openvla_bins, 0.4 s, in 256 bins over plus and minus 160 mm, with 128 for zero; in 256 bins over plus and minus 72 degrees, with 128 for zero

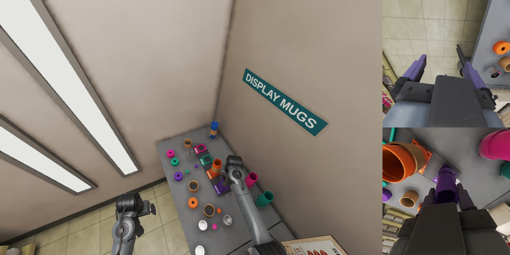R 212 312 853, 0 67 74, 94 25 -23, 53. L -231 420 683, 0 67 75, 97 -19 17, 94. Base. Head -15 48. Camera 1798, 0 -67 -75

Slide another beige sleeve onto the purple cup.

128 128 128 128 128 128 184 128 128 128 128 128 128 255 128 128 128 128 128
